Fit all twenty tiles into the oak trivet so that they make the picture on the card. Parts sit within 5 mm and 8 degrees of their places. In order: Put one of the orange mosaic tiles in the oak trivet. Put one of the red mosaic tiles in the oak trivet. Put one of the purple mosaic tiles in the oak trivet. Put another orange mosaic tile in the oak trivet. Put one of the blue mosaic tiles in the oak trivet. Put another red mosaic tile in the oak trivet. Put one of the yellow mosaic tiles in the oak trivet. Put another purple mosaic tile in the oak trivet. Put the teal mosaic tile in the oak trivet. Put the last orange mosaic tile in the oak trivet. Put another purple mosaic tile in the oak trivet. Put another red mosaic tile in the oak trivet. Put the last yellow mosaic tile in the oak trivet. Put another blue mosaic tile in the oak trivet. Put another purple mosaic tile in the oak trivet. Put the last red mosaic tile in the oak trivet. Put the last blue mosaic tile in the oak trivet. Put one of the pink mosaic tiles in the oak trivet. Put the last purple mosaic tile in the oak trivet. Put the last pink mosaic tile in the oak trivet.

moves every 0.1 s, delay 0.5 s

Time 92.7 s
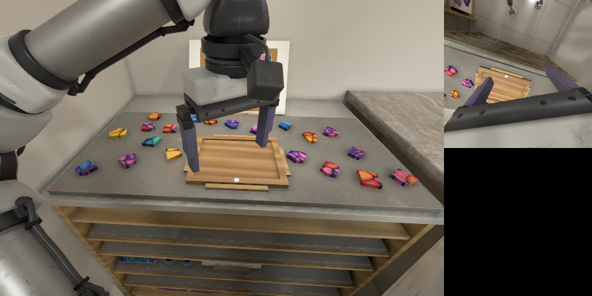C538 R501546311501600500413501452110e425532289 E471538

hold
R500498500
R500493500e500493500
R500487500e500486500
R500481500e500481500
R500476500e501479500
R500476500e501478500
R500478500e501478500
R500479500e500479500
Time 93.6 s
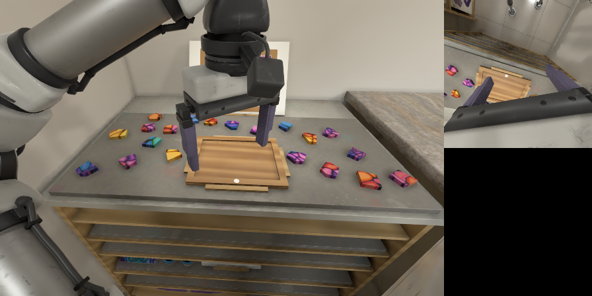C538 R501546311501600500413501452110e425533289 E471538

R500479500e500479500
R500479500e500479500
R500480500e500480500
R500480500e500480500
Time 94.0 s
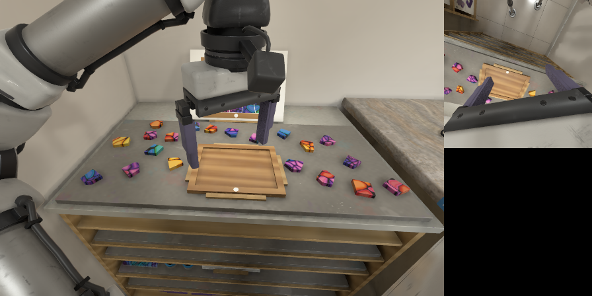C538 R501545311501600500413501452110e426532289 E471538

R500479500e500480500
R500480500e500480500
R500482500e500481500
R500482500e500481500
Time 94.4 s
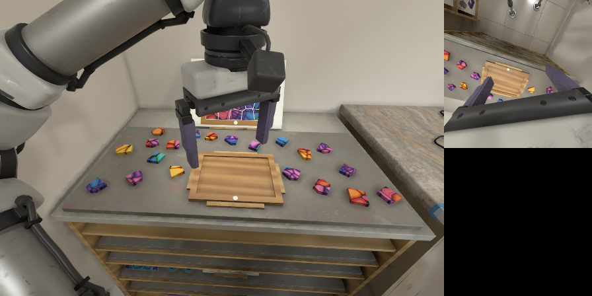C538 R501545311501600500413501452110e426532289 E471538

R500482500e500481500
R500485500e499482500
R500491500e498487501
hold
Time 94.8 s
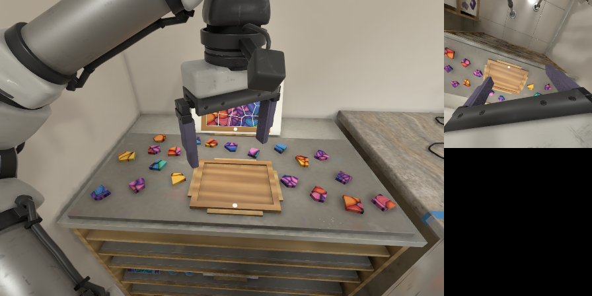C538 R501544311501600500413501452110e426532289 E471538

hold
hold
hold
hold
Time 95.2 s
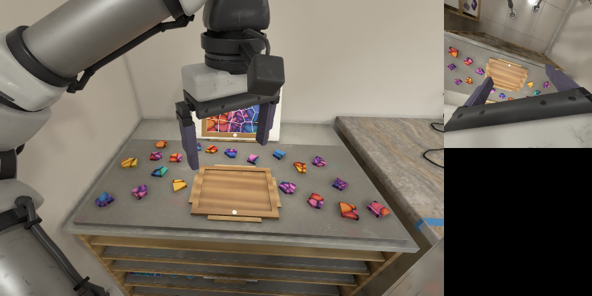C538 R501546311501600500413501452110e425533289 E471538

B501500498
B503502490
B508504477
B513507464
B517509452
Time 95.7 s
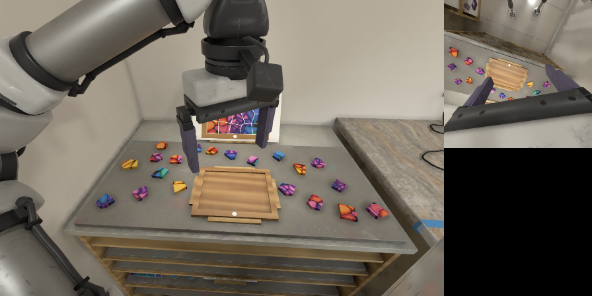C538 R501547311501600500413501452110e425532289 E471538

B520510442
B523511435
B525512430
B526512428
